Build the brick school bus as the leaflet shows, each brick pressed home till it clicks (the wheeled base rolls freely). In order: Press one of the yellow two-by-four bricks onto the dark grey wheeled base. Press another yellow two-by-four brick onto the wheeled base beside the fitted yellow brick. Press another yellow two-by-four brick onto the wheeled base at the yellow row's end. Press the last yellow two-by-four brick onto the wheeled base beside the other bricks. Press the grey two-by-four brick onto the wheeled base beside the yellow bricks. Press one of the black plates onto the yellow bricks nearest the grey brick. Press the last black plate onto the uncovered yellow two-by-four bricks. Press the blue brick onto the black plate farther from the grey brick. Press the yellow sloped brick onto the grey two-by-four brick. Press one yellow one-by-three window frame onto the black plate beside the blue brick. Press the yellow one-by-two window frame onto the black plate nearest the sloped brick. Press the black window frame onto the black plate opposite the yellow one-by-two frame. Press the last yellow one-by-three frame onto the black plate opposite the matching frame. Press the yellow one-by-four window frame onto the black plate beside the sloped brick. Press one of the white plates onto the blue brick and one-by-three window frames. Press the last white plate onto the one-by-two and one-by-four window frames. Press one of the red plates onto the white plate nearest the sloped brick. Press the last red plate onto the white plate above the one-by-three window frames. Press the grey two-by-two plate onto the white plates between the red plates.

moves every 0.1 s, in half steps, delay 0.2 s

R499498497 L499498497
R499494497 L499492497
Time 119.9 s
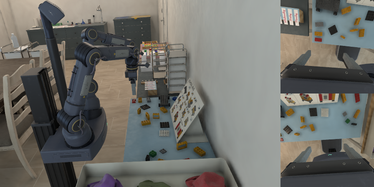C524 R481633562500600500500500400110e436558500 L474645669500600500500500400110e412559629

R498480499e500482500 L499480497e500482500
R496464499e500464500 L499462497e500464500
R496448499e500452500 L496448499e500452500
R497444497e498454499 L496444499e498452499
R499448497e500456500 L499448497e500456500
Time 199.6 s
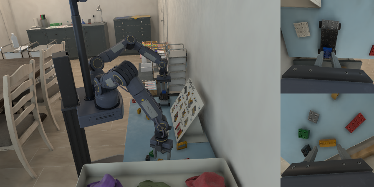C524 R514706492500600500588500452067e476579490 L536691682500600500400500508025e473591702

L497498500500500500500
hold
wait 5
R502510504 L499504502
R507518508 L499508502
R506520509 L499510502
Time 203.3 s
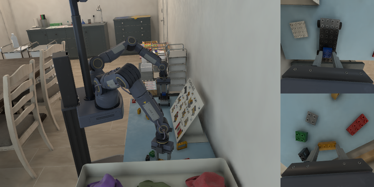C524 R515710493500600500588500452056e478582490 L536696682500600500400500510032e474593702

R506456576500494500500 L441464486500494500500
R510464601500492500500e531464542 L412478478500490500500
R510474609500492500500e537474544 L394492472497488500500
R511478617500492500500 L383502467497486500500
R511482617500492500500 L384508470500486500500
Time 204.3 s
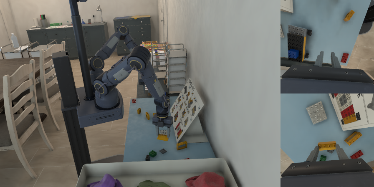C524 R520697536500600500592500462056e493569511 L498689671501600500400501494025e460570703

R512488615501492498500 Le499504504
R511488617501492498500
R511488617500492500500
R511488617502492501500
R512488615502492501500
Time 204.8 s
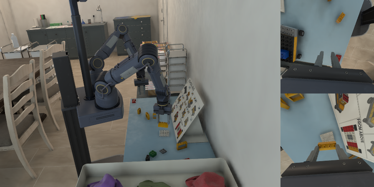C524 R523694566500600500595500468056e504570526 L491690669500600500400500491025e459568703

R512488615501492498500
R511488617501492498500e530524574
R511488614501492498500e528528570
R511488614500492500500e525530575
R512490615500492500500e521532580
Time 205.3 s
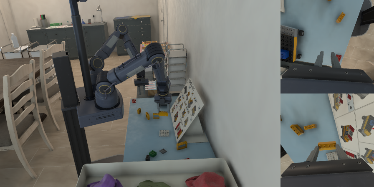C524 R526691596500600500597500475056e513574545 L491690669500600500400500491025e459568703

R512492615500492500500e515534581
R512492615501492498500e513536581
R511492614501492498500
R511492617501492498500
R512498613500492500500
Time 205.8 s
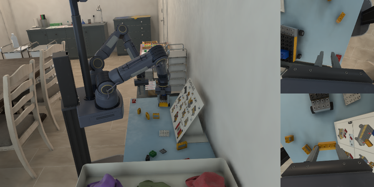C524 R530689625500600500598500482056e517582564 L491690670500600500400500491025e458568703

R512504605501492498500
R509512593503494500500
R504522565501496498500
R503528537
R503520512501498498500
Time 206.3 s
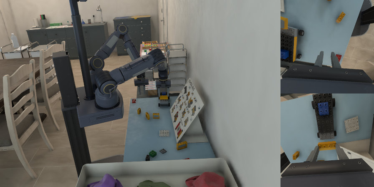C524 R533689653500600500599500489056e516592586 L491690670500600500400500491025e459568703

R502506501
hold
hold
hold
hold
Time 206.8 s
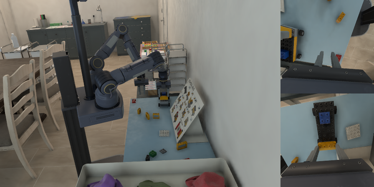C524 R534693658500600500600500490056e516597591 L491690670500600499400500491025e459568703

R498500496 L499498494
R499500494
hold
L498500499
hold
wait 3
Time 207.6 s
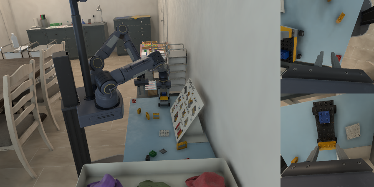C524 R534694658500600500600500490056e516597591 L491690669500600499400500491025e459568702

hold
R498504499
R497510500
R497512500500502500500
R500506500
R500502500500500500500
R500502500
R500504500
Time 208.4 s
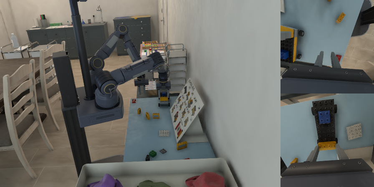C524 R534696658500600500599500489056e516598592 L491690669500600499400500491025e459568702

hold
R497502498
R494502498
R496506499
R498508499e503514500
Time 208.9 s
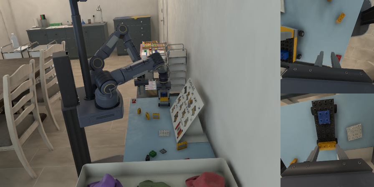C524 R534696658500600500599500490056e516599592 L491690669500600499400500491025e459568702

R500514497e504518498
R498518496
R498520496
R498524496
R498526496
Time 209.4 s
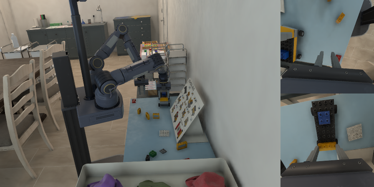C524 R534697659500600501599500490056e516600592 L491690669500600500400500491025e459568702

R498530493
R498532493
R497534490
R497536490
R497536490
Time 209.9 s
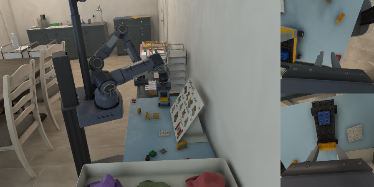C524 R534697659500600501599500490056e516601592 L491690669500600500400500491025e459568702

hold
hold
hold
hold
R497518490
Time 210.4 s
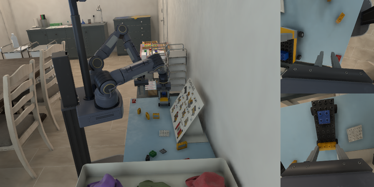C524 R534698660500600502599500490056e516601592 L491690669500600500400500491025e459568702

R497502490496500502510
R498498493497500500506
hold
hold
hold
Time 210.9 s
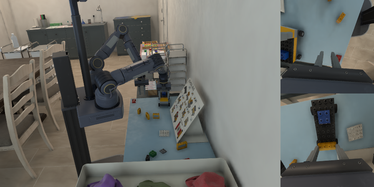C524 R534698659500600500599500490056e516601592 L491691669500600499400500491025e459568702

hold
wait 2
R498482496
R497466490500500500463
R490456466
R481462434500502500500
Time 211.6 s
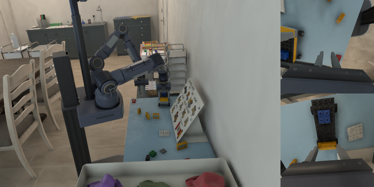C524 R534697658500600500599500490062e516600592 L491690669500600499400500491025e459568702

R477474406500504500500e512450419
R473486391500504500500 L499498494
R472494386500504500500 L502500484501498498500
R470496382500504500500 L504500468501496498500
R470500384499504502500 L506504440502494501500
